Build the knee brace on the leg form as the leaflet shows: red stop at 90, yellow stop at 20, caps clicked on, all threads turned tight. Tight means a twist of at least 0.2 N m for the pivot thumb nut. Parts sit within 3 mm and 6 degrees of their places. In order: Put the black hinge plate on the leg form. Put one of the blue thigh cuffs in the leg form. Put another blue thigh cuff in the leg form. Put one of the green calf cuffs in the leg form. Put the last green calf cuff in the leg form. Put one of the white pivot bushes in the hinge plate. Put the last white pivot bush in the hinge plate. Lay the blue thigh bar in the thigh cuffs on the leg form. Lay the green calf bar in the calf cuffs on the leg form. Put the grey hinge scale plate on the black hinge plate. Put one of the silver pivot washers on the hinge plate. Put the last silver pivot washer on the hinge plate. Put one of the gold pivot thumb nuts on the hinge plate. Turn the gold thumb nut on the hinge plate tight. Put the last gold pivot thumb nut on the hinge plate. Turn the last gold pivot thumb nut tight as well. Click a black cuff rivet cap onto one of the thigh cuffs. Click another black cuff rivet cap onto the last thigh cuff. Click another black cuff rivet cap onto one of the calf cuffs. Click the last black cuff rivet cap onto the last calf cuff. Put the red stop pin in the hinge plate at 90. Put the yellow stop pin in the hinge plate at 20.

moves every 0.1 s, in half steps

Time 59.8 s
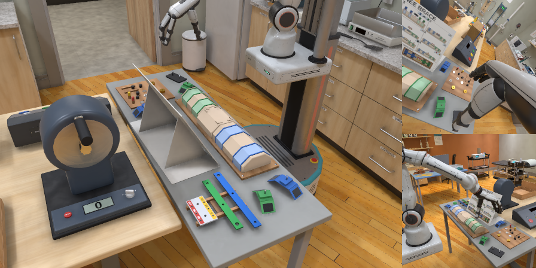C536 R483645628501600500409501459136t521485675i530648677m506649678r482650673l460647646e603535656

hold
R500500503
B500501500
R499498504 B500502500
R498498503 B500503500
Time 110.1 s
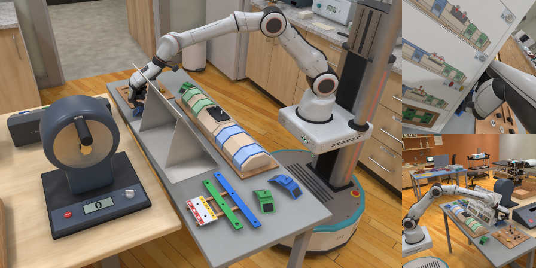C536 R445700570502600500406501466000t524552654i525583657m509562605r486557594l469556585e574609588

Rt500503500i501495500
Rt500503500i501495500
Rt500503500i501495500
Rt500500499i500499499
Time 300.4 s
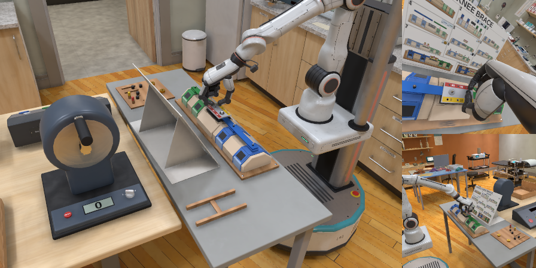C536 R520684549500600499400500493002t524549655i526584657m509562596r486559585l470557577e644583590

hold
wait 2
R500504500
R500510500
R500510500500498500500
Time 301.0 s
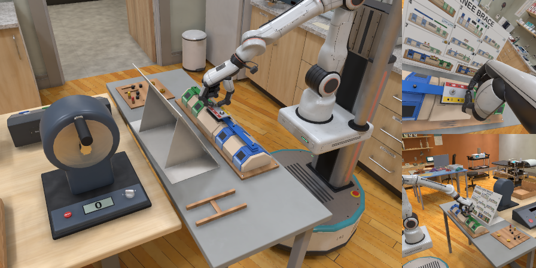C536 R520685549500600499400500493002t524549655i526584657m509562596r486559585l470557577e643583590

R500506500t500502499i500498499
Rt500501500i500499500
Rt500499500i500501500
R502500501t500498500i500502500
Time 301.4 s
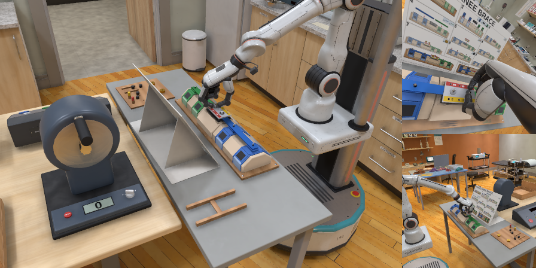C536 R520686548500600499400500492002t524549655i525584657m509562596r486559585l470557577e643583590

Rt500497500i500503500
Rm500500503r500500503l500499502
Rm500500507r500500504l500499505
Rt501500500m500500507r500501504l500499506
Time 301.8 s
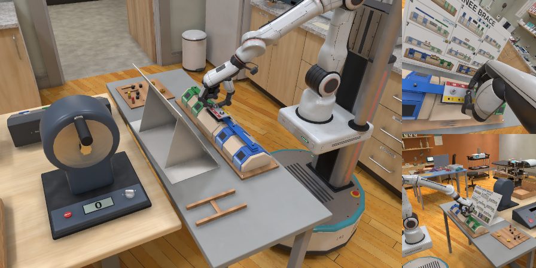C536 R520686549500600499400500492007t524546655i525587657m509562600r486559588l469556580e643583590

Rm500500503r500500503l501500502
Rm500500502r500499502l501500501
hold
Rr500499501l500500501
Rr500499501
R499496502t500497500i499503500
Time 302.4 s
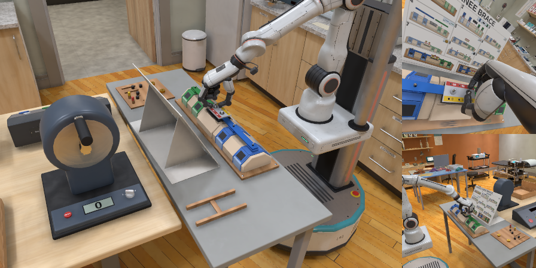C536 R520686549500600499400500492007t524546655i525587657m509561604r486557592l469556583e643583590

R493484507t500492500i499508500r500500501
R481472516m500500501r500500501l501500501
R463478530500498500500r500500501
R446492545500494500500r500500501
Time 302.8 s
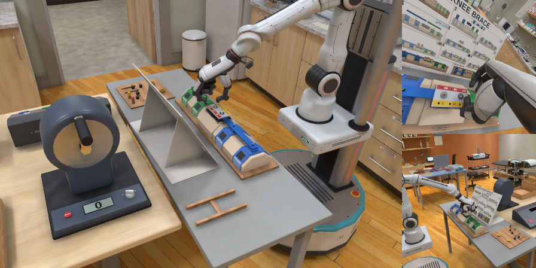C536 R515682553500600499400500491018t524538655i524595657m509561605r486557593l470556584e642583589

R430504556500490500500
R423510563500488500500
R422516564502488501500
R419516565502488501500
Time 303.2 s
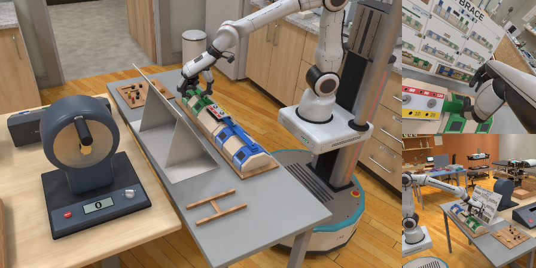C536 R498685566502600499402502481018t524538655i524595657m509561605r486557593l470556585e627583587

R419516565500488503500
R422516564500488503500
R425516570500488503500
R429516572500488503500
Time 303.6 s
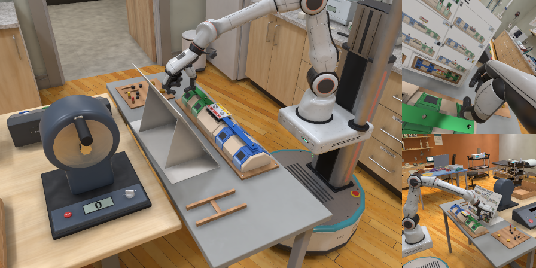C536 R483688579502600499404502472018t524538655i524595657m509561605r486557593l470556585e609587589

R434516575500488503500
R441516576500488503500
R451514575500488503500
R460512572500490503500
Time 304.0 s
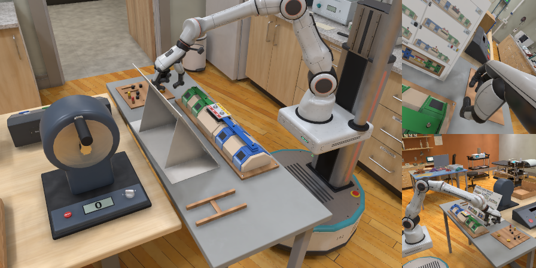C536 R468692597502600500408502462018t524538655i524595657m509561605r486557593l470556585e594594596

R467510567500492503500
R473510562499492502500
R478510555499494502500
R481510548502494501500
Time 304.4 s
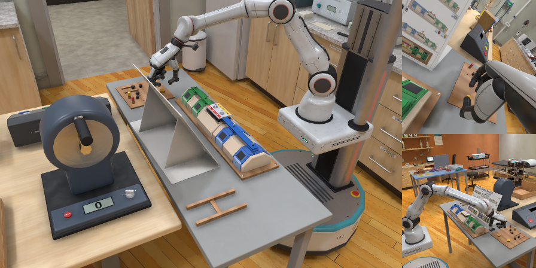C536 R462694609502600499410501457018t524538655i524595657m509561605r486557593l470556585e585601602

R484508540502494501500
R487508535
R490508527
R494508518
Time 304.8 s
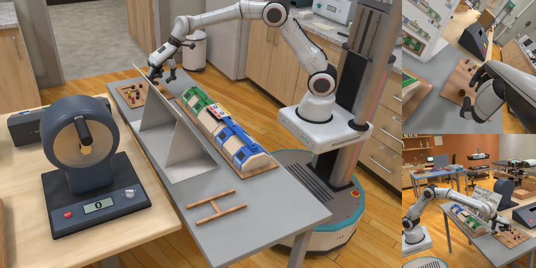C536 R459697617502600499411501455018t524538655i524595657m509561605r486557593l470556585e581606606

R497506510
R500504503
hold
hold
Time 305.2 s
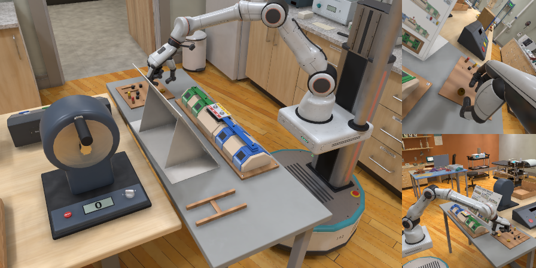C536 R458698618501600500411501455018t524538655i524595657m509561605r486557593l470556585e580607607

R503498500
hold
hold
hold
hold
hold
hold
R504496498
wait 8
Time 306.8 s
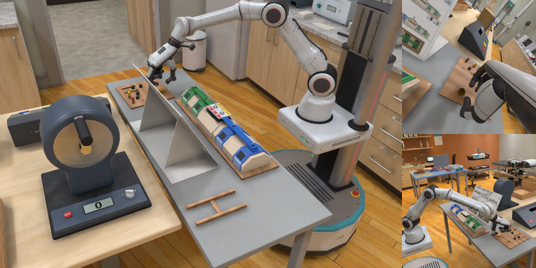C536 R459698618501600500411501455018t524538655i524595657m509561605r486557593l470556585e580606607

R501508491
R502520484
R503526482
R503524490
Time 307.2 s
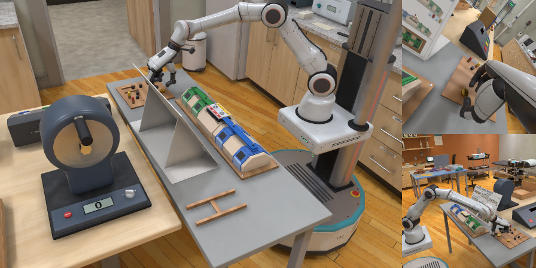C536 R459701616501600500411501455018t524538655i524595657m509561605r486557593l470556585e579607606

R502520494
R502518497
R502510497
R501506498
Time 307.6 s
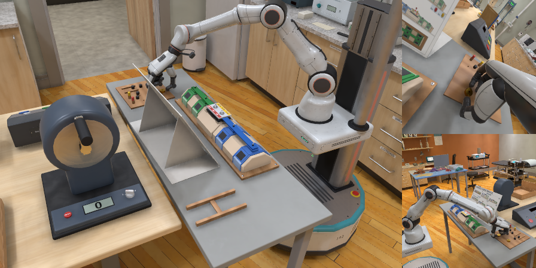C536 R459707615501600500411501455018t524538655i524595657m509561605r486557593l470556585e578608606

hold
hold
Rt500504500i500497500
Rt500506500i500495500
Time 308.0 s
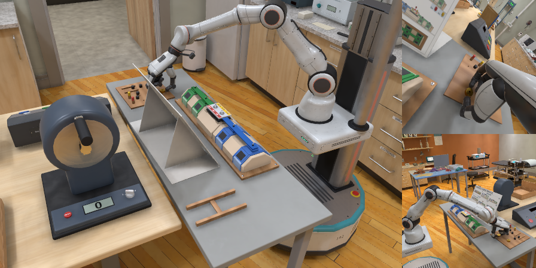C536 R458707615501600500411501455015t524541655i525593657m509561605r486557593l470556585e578608606

R503498500498498499500i500495500
Ri501495500
R502498501500500500500i501495500
Rt500497499i500499499
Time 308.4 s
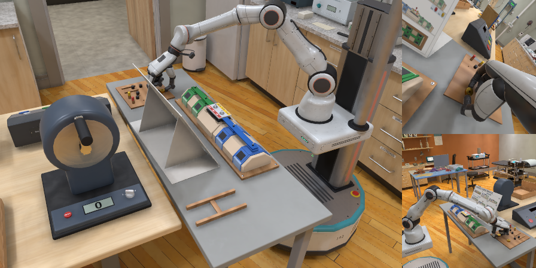C536 R458707615502600499411501454010t524543655i525588657m509561605r486557593l470556585e578608607

Rt500500498i500498498m500500499r500500499l500500499
Rt500503498i500497498m500499495r500500496l501500496
R503496500
R503490500t500504499i500496499m500500495r500500496l501501496
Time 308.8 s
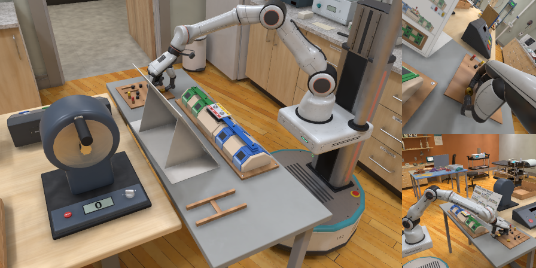C536 R459707615502600499411501454009t524543654i525587656m509561600r486557590l470556581e578608606

R503484500i501496499m500500495r500500496l501501496
R501478498r500501496
R501478498t501504499i501496499m500500496r500501496l500501497
R503484500m500500496r500501496l500501497
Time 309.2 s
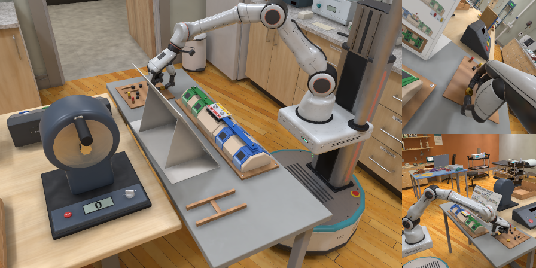C536 R458703615502600499411501454009t524543654i526586656m509561595r486558584l470557576e579607606

Rm500500496r499501496l500501497
Rt500505499i500495498m500501497r499501497l500501497
hold
Rm500502498r500502498l500501498
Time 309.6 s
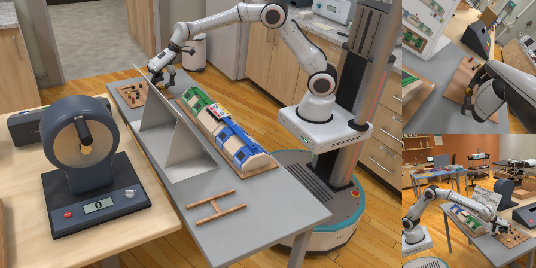C536 R459703615502600499411501454009t524544654i525586656m509562591r486559581l469558573e579607606

hold
hold
R507484487
R514470473
R525466454500492500500
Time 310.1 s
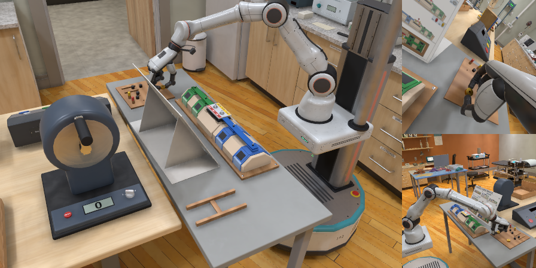C536 R460700612502600499411501454010t524544654i525586656m509563590r486560580l469559572e581605605

R533472440500484500500
R541476426500478500500
R548474416500474500500
R553474415500472500500
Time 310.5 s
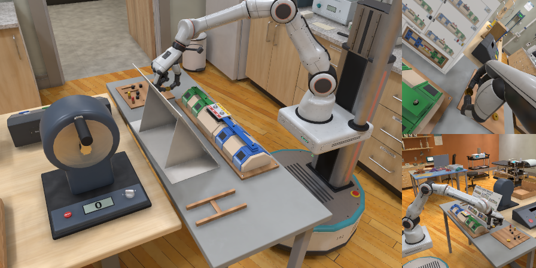C536 R468695597501600500419501441010t524544654i525586656m509563590r486560580l469559572e587599599

R559476417498470499500
R563478422498472499500
R568476423498472499500
R572476426497472498500
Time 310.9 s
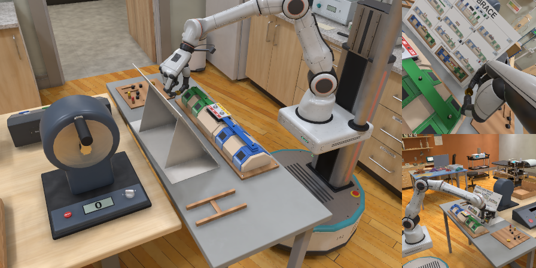C536 R479691582500600500431500427010t524544654i525586656m509563590r486560580l469559572e597593594

R575476430497472498500
R575476430497472498500
R576476429500472497500
R575478430500472497500
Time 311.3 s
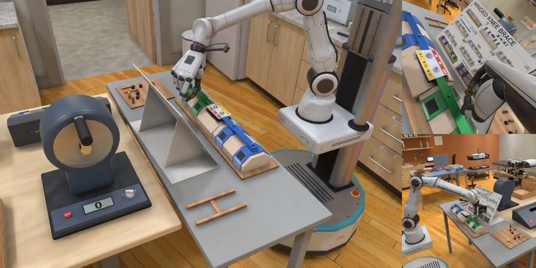C536 R495686566500600500448499415010t524544654i525586656m509563590r486560580l469559572e607588590

R571478435498472496500
R568480440498474496500
R561482445497478498500
R553484450497480498500
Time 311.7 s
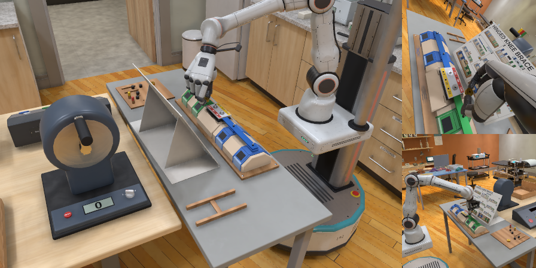C536 R510682552500600500466500406010t524544654i525586656m509563590r486560580l469559572e616585587

R550486455498482496500
R545488458500484497500
R540490465498486499500
R534494470497490498500
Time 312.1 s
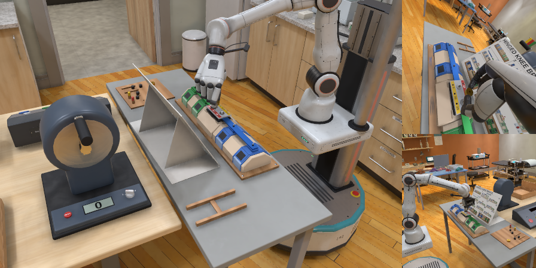C536 R521679542500600499479499402010t524544654i525586656m509563590r486560580l469559572e621584586

R529498474498494499500
R521504481
R514506488498500499500
R509508494
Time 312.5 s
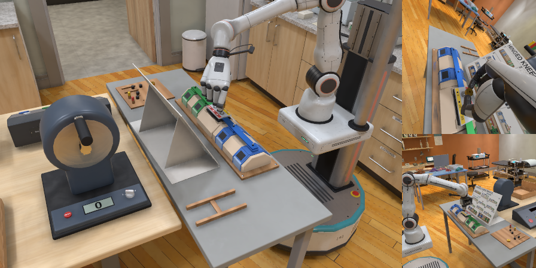C536 R526680537501600499482499402010t524544654i525586656m509563590r486560580l469559572e623584586

R503506500
hold
hold
hold
hold
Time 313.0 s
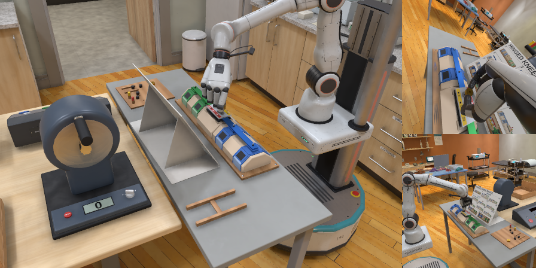C536 R526681537501600498482499402010t524544654i525586656m509563590r486560580l469559572e623584586

hold
hold
hold
hold
hold
R500500503
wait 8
R501502498498500499500
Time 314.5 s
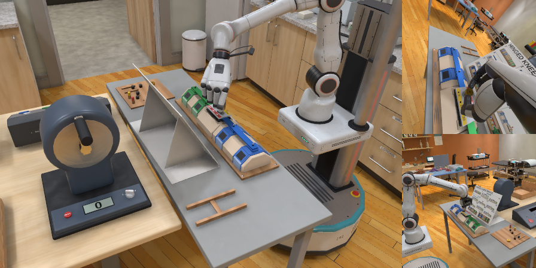C536 R526681537501600498482499402010t524544654i525586656m509563590r486560580l469559572e623584586

R501504498497500498500
R500506500
R500506500
R502506501
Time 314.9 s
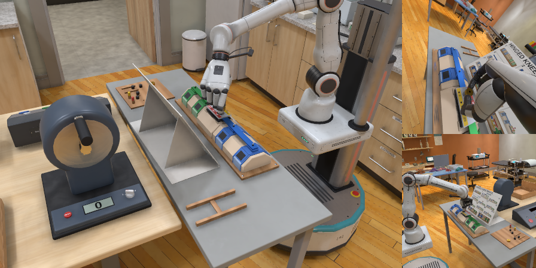C536 R526683536502600497482497402010t524544654i525586656m509563590r486560580l469559572e622584586

R502506501
R502504501
hold
hold
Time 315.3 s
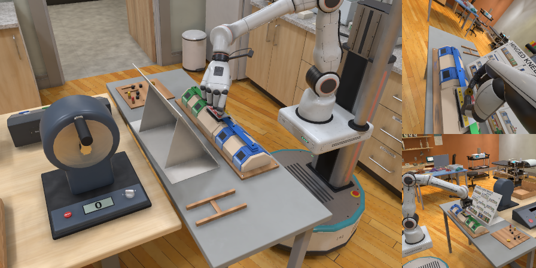C536 R526684537502600497482497402010t524544654i525586656m509563590r486560580l469559572e621584586

hold
hold
R502502501
R502504501
R500504500
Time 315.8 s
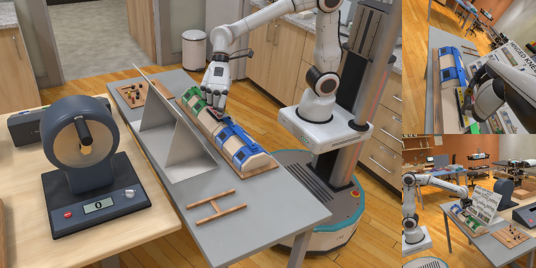C536 R526684537502600497482497402010t524544654i525586656m509563590r486560580l469559572e621584586

R500504500
hold
R502502501
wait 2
Rm500500501r500500501l500500501
Rt500498500i500502500m500500503r500499502l500499502
Rt499495500i500505500m500500504r500499503l501499503
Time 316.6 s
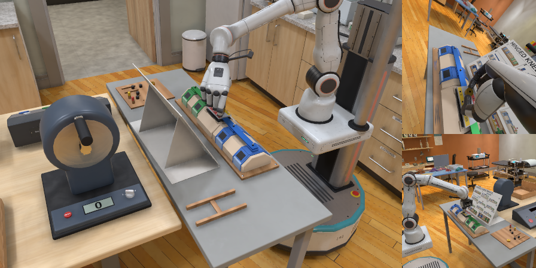C536 R526685536502600497482497402010t524543654i525587656m509563591r486560581l469559573e621584586

Rt496496500i504504500m500499504r500499503
Rt490499500i509500500r500500503l501500502
Rt487504500i513496500m500500502r500500503l500500502
Rt488506500i512494500m500500502
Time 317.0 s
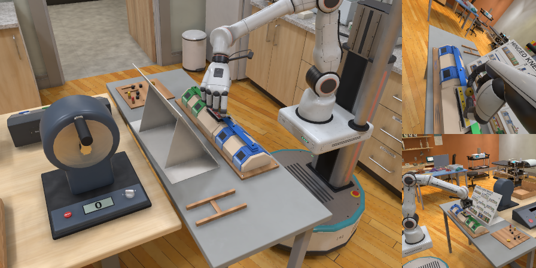C536 R526685536502600497482498402013t514541654i535589656m509562595r486559585l469558576e621584586

Rt494507500i506494500m500500502l501499502
Rt500507499i499494499m500500502r500500501
Rt504508499i495493498r500499501
Rt506506499i496494498m500500501r500499501
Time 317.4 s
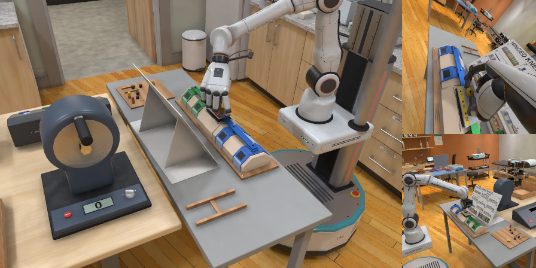C536 R526685536502600497482497402001t509549654i539581656m509562597r486559587l470557578e621584586

Ri497496498m500500501r500500501
Rt506503499i496496498l500500501
Rt507502499i495497498m500500501r500500501
Rt508502498i494497498
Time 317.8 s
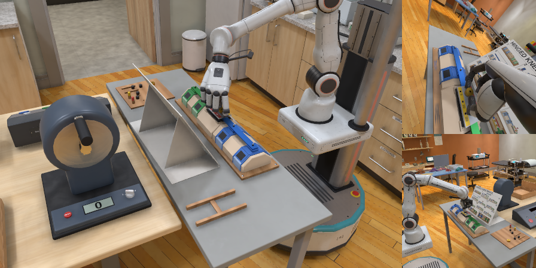C536 R526685536502600497482497402003t512548655i536583657m509562598r486558588l470557579e621584586

Rt509502498i494497498
Rt509503498i494497498
Rt509504498i495496497
Rt507505498i496496498
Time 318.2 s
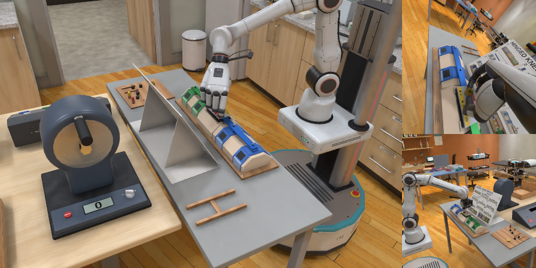C536 R526685536502600497482498402008t521545655i528585657m509562599r486558588l469557579e621584586

Rt504499500i497501500
Rt502497500i499503500
Rt501495500i500505500m500500501
Rt499496499i502504499
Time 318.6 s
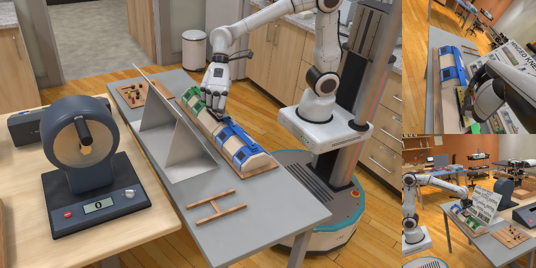C536 R526685537502600497482497402013t524542655i525589657m509562599r486558588l469557579e621584586

Rt493499500i507501500
Rt487503500i511497500
Rt486506500i513494500r500500501
Rt491506500i508494500
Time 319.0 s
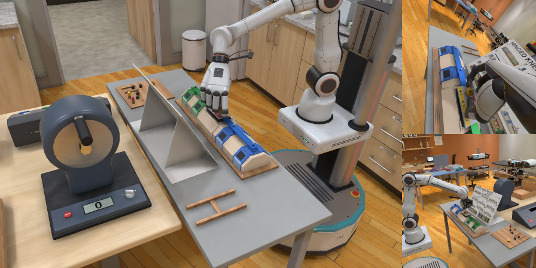C536 R526685536502600497482497402010t511543654i538587656m509562600r486558588l469557579e621584586

Rt498506499i502494499
Rt503507499i496493498
Rt505508499i495493498
Rt505504500
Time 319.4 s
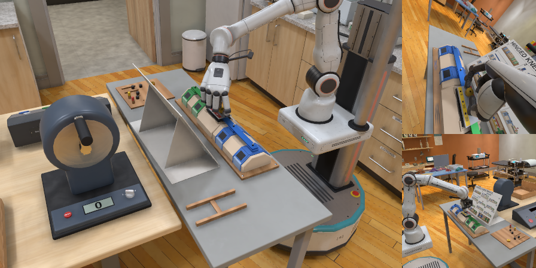C536 R526685536502600497482497402000t510550654i538581656m509562600r486558589l469557579e621584586

Rt506503499i497497498
Rt507502498i496497498
Rt507502498i495498498
Rt508502498i494498498
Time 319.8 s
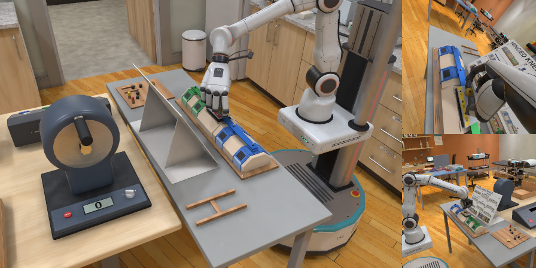C536 R526685536502600497482497402003t513548654i536582656m509562600r486558589l469557579e621584586

Rt508503499i494498498
Rt508503498i494497498
Rt508504498i496496498
Ri497496498
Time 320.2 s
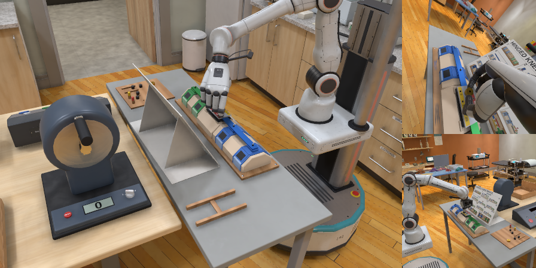C536 R526685537502600497482497402007t522545654i527585656m509562600r486558589l469557579e621584586

Rt503498500i498502500
Rt501495500i499505500
Rt500495500i501505500
Rt495497500i505503500
